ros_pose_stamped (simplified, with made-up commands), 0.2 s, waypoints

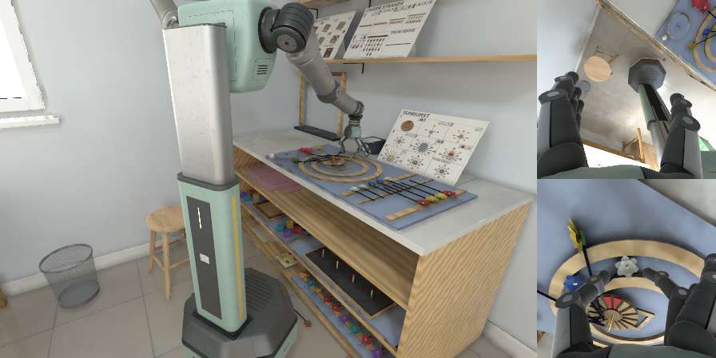R 695 -265 852, -1 5 -100, 0 -100 -5, 47, tips 0 -33 145, 23 102 129, 0 32 147, -23 99 133. L 411 330 1314, 0 0 -100, 0 -100 0, 126, tips 0 76 145, 23 -74 147, 0 -74 147, -23 -74 147. Base. Camera -782 -694 1308, 77 50 -38, 54 -84 -2
right_pose: {position: {x: 0.6953, y: -0.2654, z: 0.8522}, orientation: {x: -1.000, y: -0.002, z: 0.005, w: 0.027}}
right_gripper: {position: 0.0474}
right_thumb: {thumb_x: 0.0000, thumb_y: -0.0333, thumb_z: 0.1448}
right_index: {index_x: 0.0230, index_y: 0.1020, index_z: 0.1294}
right_middle: {middle_x: 0.0000, middle_y: 0.0317, middle_z: 0.1468}
right_ring: {ring_x: -0.0230, ring_y: 0.0988, ring_z: 0.1325}
left_pose: {position: {x: 0.4107, y: 0.3304, z: 1.3144}, orientation: {x: -1.000, y: 0.000, z: 0.001, w: 0.000}}
left_gripper: {position: 0.1261}
left_thumb: {thumb_x: 0.0000, thumb_y: 0.0757, thumb_z: 0.1449}
left_index: {index_x: 0.0230, index_y: -0.0740, index_z: 0.1466}
left_middle: {middle_x: 0.0000, middle_y: -0.0740, middle_z: 0.1466}
left_ring: {ring_x: -0.0230, ring_y: -0.0740, ring_z: 0.1466}
base: {forward: 0.0000, left: 0.0000, turn_left: 0.000}

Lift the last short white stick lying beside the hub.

right_pose: {position: {x: 0.6963, y: -0.2646, z: 0.8495}, orientation: {x: -1.000, y: -0.001, z: 0.003, w: 0.024}}
right_gripper: {position: 0.0456}
right_thumb: {thumb_x: 0.0000, thumb_y: -0.0329, thumb_z: 0.1448}
right_index: {index_x: 0.0230, index_y: 0.1019, index_z: 0.1298}
right_ring: {ring_x: -0.0230, ring_y: 0.1029, ring_z: 0.1282}
left_pose: {position: {x: 0.4106, y: 0.3305, z: 1.3145}, orientation: {x: -1.000, y: -0.001, z: 0.000, w: 0.000}}
